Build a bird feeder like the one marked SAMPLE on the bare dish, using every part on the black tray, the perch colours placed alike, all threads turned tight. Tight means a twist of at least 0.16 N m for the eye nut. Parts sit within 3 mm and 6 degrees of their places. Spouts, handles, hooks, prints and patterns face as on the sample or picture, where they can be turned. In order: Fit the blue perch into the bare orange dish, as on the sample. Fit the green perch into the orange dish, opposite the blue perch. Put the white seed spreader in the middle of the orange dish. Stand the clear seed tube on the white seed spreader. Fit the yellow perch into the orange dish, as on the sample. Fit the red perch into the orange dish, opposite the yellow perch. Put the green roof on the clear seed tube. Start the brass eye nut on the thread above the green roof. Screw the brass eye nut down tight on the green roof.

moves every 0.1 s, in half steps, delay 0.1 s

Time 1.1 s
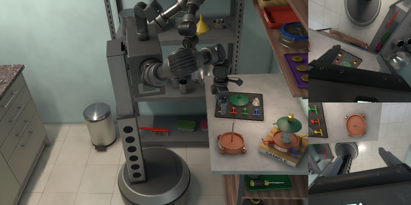C538 R557750554500600500509500400110e511660515 L532770659500600500491500600110e545667710

hold
B499500497
B497500490
B494500479
B491500468
R494500496 B488500458
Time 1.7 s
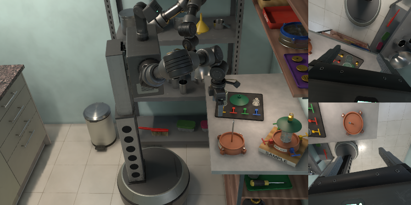C538 R552750550500600500505500400110e506660514 L531770656500600500495500600110e545667707

B485501449
B482501441
R496498500 L497498499 B481501436
B480501431
R498498501 L498500501 B478502426
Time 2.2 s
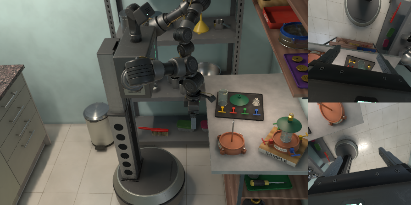C538 R519750530500600500483500401110e470660506 L522770638500600500516500599110e547667687

B477502422
B477502422
B477502423
B477502425
B478502427
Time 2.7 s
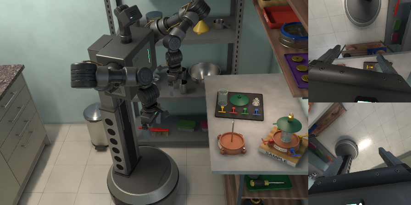C538 R469751517500600500455500411110e416660508 L504770619500600500545500589110e543667659

B479501432
B481501438
B483501442
B486501450
B489501461
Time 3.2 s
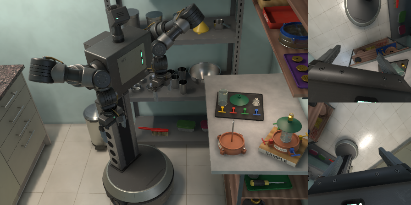C538 R427750517500600500435500424110e371660522 L485770608500600500565500576110e532667636

R506500501 B491501471
B494501481
B497500491
R504500500 L504500502 B505500500
B517501509
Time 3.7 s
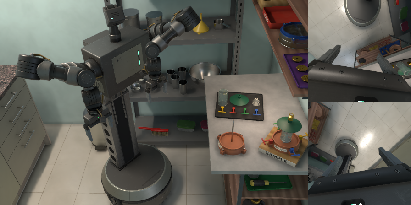C538 R413750520500600500429500430110e355660531 L479770606500600500571500570110e527667628

B532501517
B544501521
B554501525
R507502495 B558502530
B557502530
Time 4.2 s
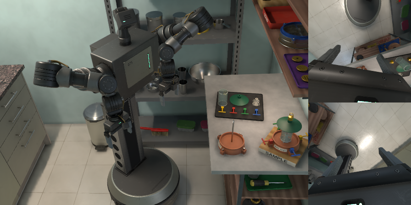C538 R442751505500600500435500424110e378660514 L499770596500600500565500576110e542667623

B552501527
B542501522
B530501518
R490498505 B516500509
hold
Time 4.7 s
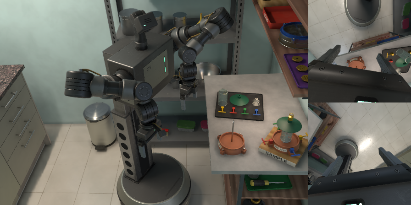C538 R474751491499600500442500419110e412660493 L523770587499600500558500582110e564667618

hold
hold
hold
hold
hold
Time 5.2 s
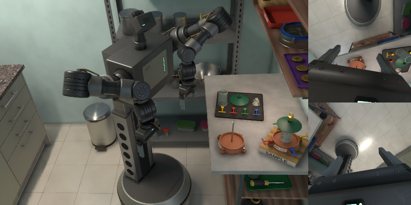C538 R472750492500600500442500419110e412660492 L521770588500600500558500581110e565667617

hold
hold
hold
hold
E503500
